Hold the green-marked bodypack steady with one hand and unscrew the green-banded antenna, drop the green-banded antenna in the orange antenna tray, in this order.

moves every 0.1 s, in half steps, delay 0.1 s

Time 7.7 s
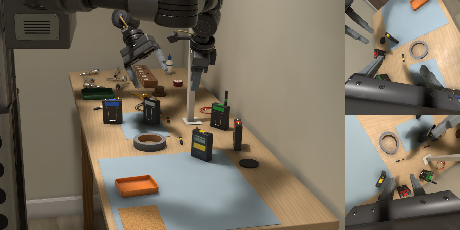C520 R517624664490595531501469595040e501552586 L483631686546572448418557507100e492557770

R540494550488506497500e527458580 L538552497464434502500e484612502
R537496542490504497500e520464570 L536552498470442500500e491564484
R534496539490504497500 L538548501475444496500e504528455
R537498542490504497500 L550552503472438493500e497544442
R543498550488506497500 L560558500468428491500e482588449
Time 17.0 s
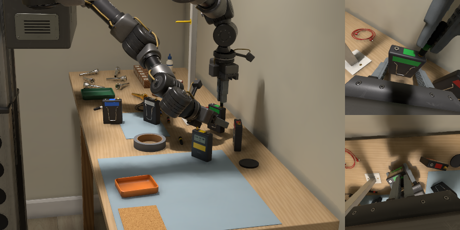C520 R538646692500600500549500413008e505547648 L538667698568548556564500423065e471609732

R498500501498374501500e499502506
R500498500498374501500e500500503
R500500500501374502500e500500500
R499500498501374502500e500498500
R499500498500374500500e502498499
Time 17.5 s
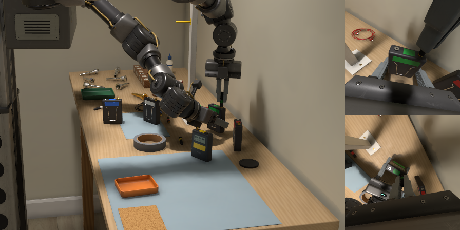C520 R538647692500600500600500498008e504547648 L538667698568548556564500423065e471610733

R497500500500374500500e500496503
R498500501498374501500 Le502500499
R500500500498378501500
R497502500500394500500
R500496500500418500500
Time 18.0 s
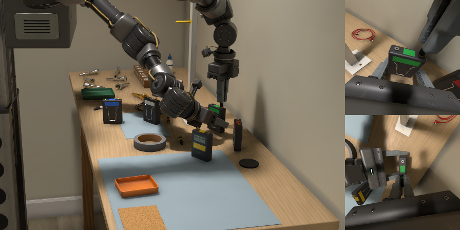C520 R538647692500600499554500584008e504545650 L537667698567548556564500423065e471610732

R499500498500452500500
hold
hold
hold
R500500500498500501514
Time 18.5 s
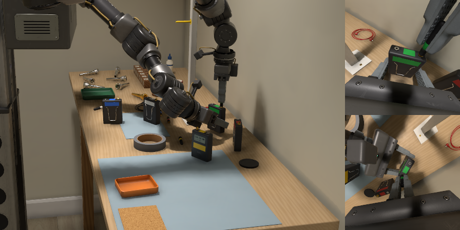C520 R538647692500600500518500598008e503542651 L538667698568548556564500423065e471610732

R500500500498500501511
hold
hold
R497498500500516500500
R497498500500542500500
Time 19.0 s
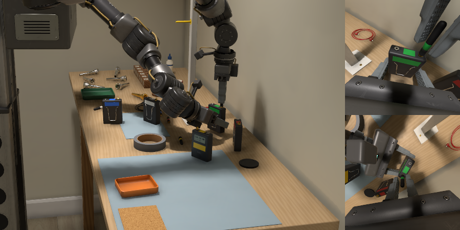C520 R538647692500600499521501598019e503542651 L538667698568548556564500423065e471610732

R500500500500572500500
R501500502499598498500
R500500500499614498500
R500500500499620498500
R500500500502620499500
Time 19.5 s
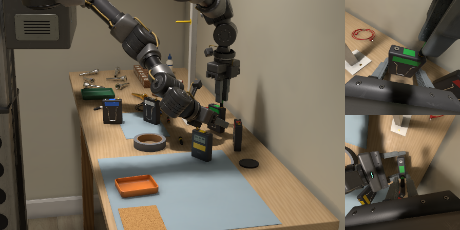C520 R538646692500600499578501563019e504546649 L538667698568548556564500423065e471610732

R500500500502620499500
R499500498500620500500
R500500500500620500500
R498500501500620500500
R498500501500620500500e502512499
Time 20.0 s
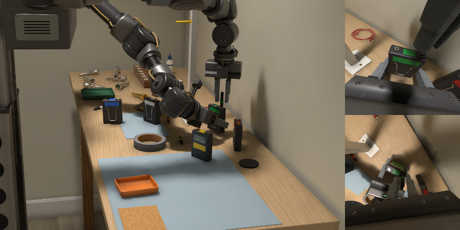C520 R538646692500600500592500461019e505554645 L538667698568548556564500423065e471610732

R497500500498620501500e497500502
R500498500497620500500
R498500501499620498500e501502502
R501500502499620498500e498500501
R500500500500620500500e500496500
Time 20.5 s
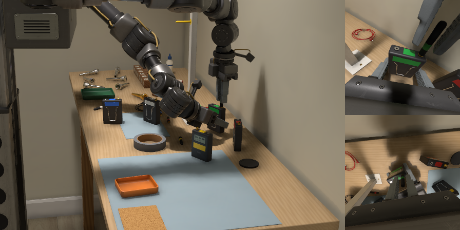C520 R538647692500600499518499402019e505555646 L538667698568548556564500423065e471610732

R500498500500620500500e500502500
R499498498500620500500e500500497
R499500498500622500500e502498499
R500500500500622500500
R498500501500620500500e500500500
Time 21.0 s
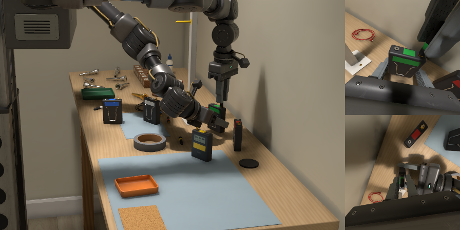C520 R538647691500600500435500424019e505555646 L538667698568548556564500423065e471610732

R498500501500620500500e501496502
R500498500499620498500e498492501
R498500501500622500500e501500502
R500498500500620500500e499498498
R499500498500620500500
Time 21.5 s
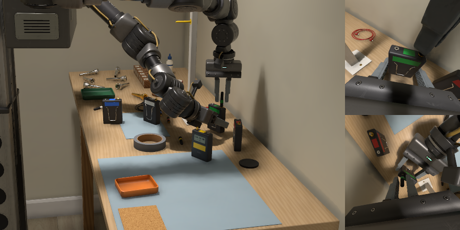C520 R538646692500600500401500513019e505555646 L538667698568548556564500423065e471609732

R500500500500620500500e499502498
R498500501500620500500e501502502
R500500500500620500500e502498503
R497500500500622500500e502502499
R500498500500622500500
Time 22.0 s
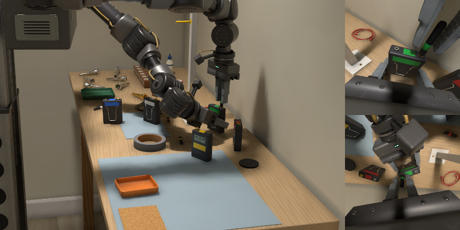C520 R538647692500600500457501590019e505555646 L538667698568548556564500423065e471610732

R499500498500610500493
R500500500500592500500
R500500500500562500500
R500500500500532500500
hold
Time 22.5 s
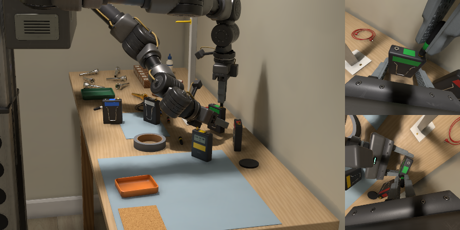C520 R538647692500600500530500595012e505559645 L538667698568548556564500423065e471610732

hold
R500500500500500500487
hold
hold
hold
R498498501500484500500
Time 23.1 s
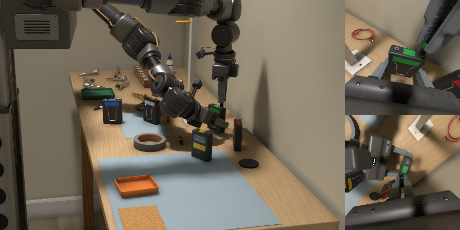C520 R538647692500600500532500595009e505559645 L538667698567548556564500423065e471610732

R497498500500458500500
R498498501500426500500
R500500500500400500500
R500500500500386500500
R498500501500380500500e500470507
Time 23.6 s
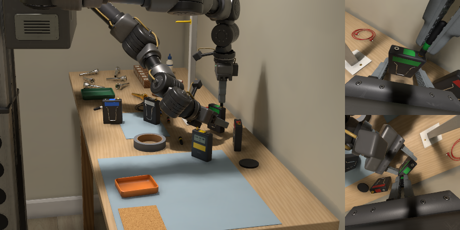C520 R538646692500600500491500600009e505557645 L538667698567548556564500423065e471610732

R498498501500378500500
R498498501500376500500
R498498501500378500500
R500500500500378500500
R500500500500378500500
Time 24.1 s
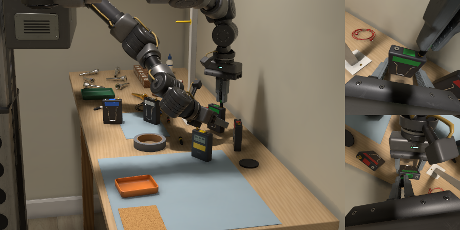C520 R538646692501600500411501546009e505551647 L537667698568548556564500423065e471610732

R499500498500378500500
R497498500500378500500e499492506
R497498500498378501500e500502503 Le499500498
R498500501498380501500
R497504500500378503500e500504503
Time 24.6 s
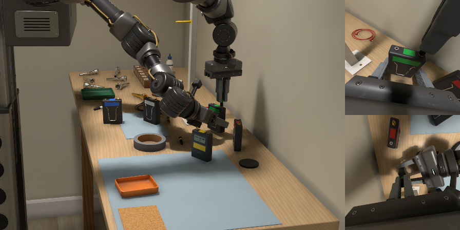C520 R538646692501600500413500450009e505547648 L538666698568548556564500423065e470608731

R501496502501378502500e499500498
R498500501501378502500e502508496
R499500498500378500500e500500500
R499498498500378500500e500496500
R497500500500380500500e498496501
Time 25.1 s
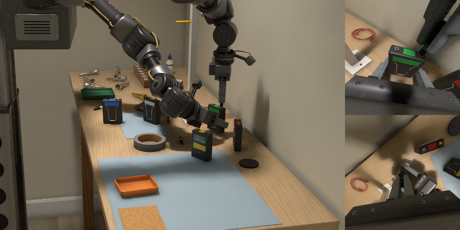C520 R538647692500600500496500400009e504547648 L537667698568548556564500423065e471610733

R498500501500378500500e497500502
R498500501498378501500e501502504
R499500498498376501500e500502503
R499498498501378502500e497500500
R499500498501378502500e497502500
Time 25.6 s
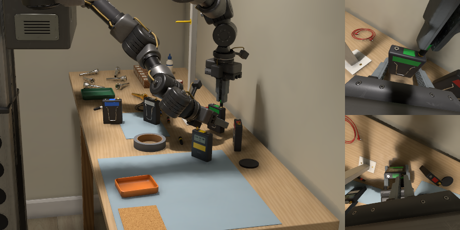C520 R538646692501600499582499443009e504547649 L538667698568548556564500423065e471610733

R499500498500378500500e499504498
R500500500500378500500e500504500
R498500501500378500500e498502501
R498500501498378501500
R497500500498378501500e497484512
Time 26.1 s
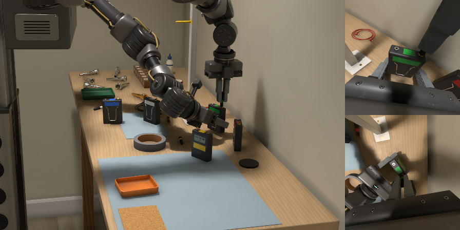C520 R538646692500600500588500548009e504546648 L538667698568548556564500423065e471609732

R499500498500378500500
R499498498500394500500
R500494500500422500500
R500494500498452501500
hold
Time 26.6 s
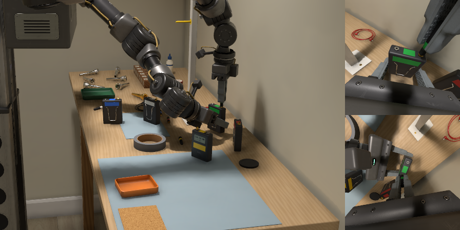C520 R538646692500600500524500597009e503542651 L538666698568548556564500423065e471610732

hold
R500496500500500500500
hold
hold
R499496498500500500514
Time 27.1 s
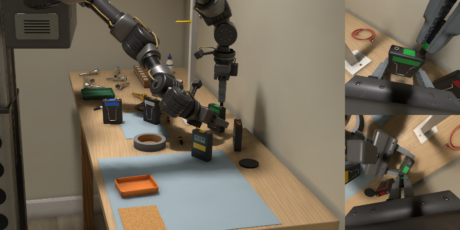C520 R538646692500600500518500598009e503542651 L538666698568548556564500423065e471610732

R500496500500500500510
hold
hold
R497502500498504501500
R497504500500516500500
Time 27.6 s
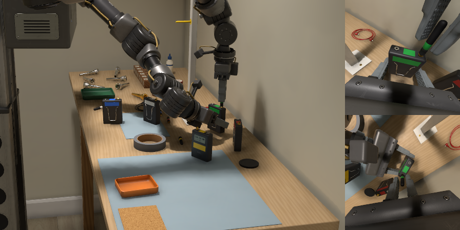C520 R538646692500600500518500598019e503541651 L538667698568548556564500423065e471610732

R498504501500536500500
R500502500500570500500
R500502500500600500500
R499502498500618500500
R500500500500622500500
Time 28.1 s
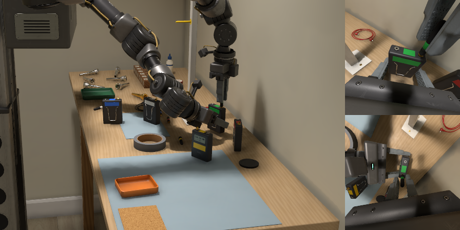C520 R538646692500600499556500583019e504544650 L538667698568548556564500423065e471610732

R500500500500622500500
R500500500499622498500
R497500500499624498500
R498500501500624500500
R500500500500622500500
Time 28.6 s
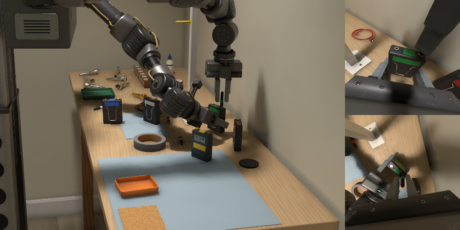C520 R538646692500600499600500497019e505551647 L538667698568548556564500423065e471610732

R500500500500622500500e499514496
R500500500499622498500e500504500
R498500501500622500500e501494502
R498498501500622500500
R498498501500622500500e500498500
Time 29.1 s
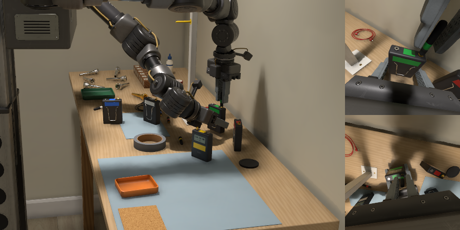C520 R538647692500600500551500414019e505555646 L538667698568548556564500423065e471610732

R499500498500622500500e501496502
R500500500500622500500 Le502500499
R500498500500622500500e500502500
R497502500498622501500e500502503 Le504508505
R502498499497622500500e499494506
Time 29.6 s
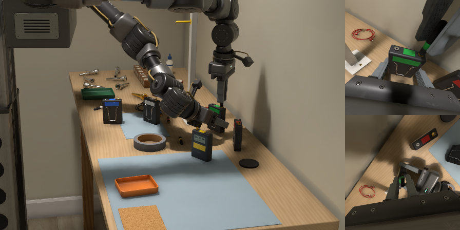C520 R538647692500600500454500411019e505556645 L537667698568548556564500423065e471610732

R498502501500622500500e500502503 Le502506503
R501498502500622500500e500500500
R500496500500624500500e500496500
R497502500500622500500e500502500
R500498500499622498500e500502500
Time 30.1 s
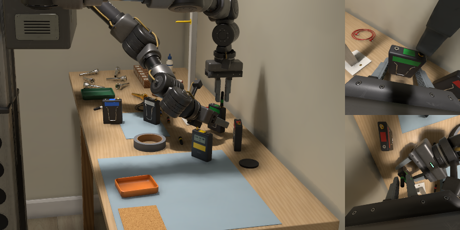C520 R538646692500600500400500490019e505555646 L538667698567548556564500423065e471610732

R500500500500624500500e502502499
R499500498500624500500e500498497
R499500498500622500500e502502499
R500498500500622500500e501502502
R498500501500624500500
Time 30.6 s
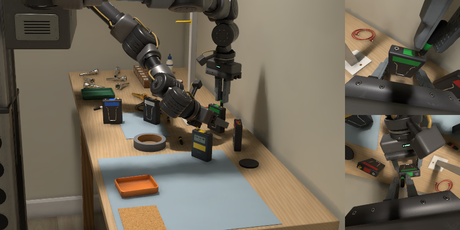C520 R538646692500600500439501579019e505555645 L538667698568548556564500423065e471610732

R498500501500620500494e500516497
R498502501500604500500
R500500500500580500500
R500498500500548500500
hold
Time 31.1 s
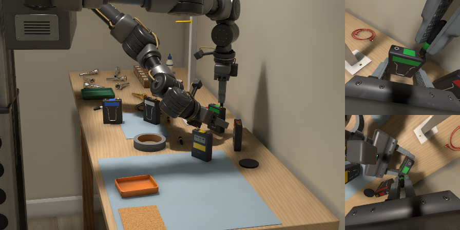C520 R538646692500600500523500597013e505559645 L538667698568548556564500423065e471610733

hold
R500500500500500500487
hold
hold
hold
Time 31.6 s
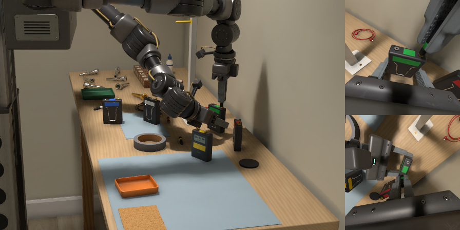C520 R538646692500600500532500595008e505559645 L538667698567548556564500423065e471610733

R498500501500494500500
R498500501500472500500
R498500501500442500500
R500500500500412500500
R500498500500392500500e499470506
R500498500500382500500
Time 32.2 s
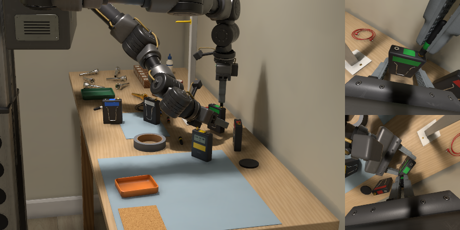C520 R538646692500600500500500600008e505558645 L538667698567548556564500423065e471610733

R497498500500378500500
R497500500500378500500
R498500501500378500500
R500500500500378500500
R500500500500378500500
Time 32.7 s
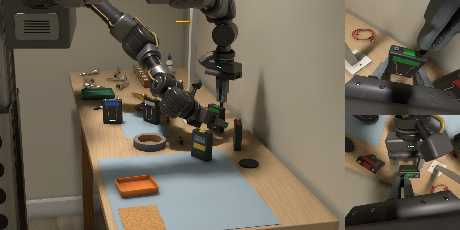C520 R538646692500600500416501555008e505551647 L537667698568548556564500423065e471610732

R498498501500380500500
R498498501498378501500e498484511
R498500501498378501500e499498506
R498500501501378502500e500504497
R500500500501378502500e502504496
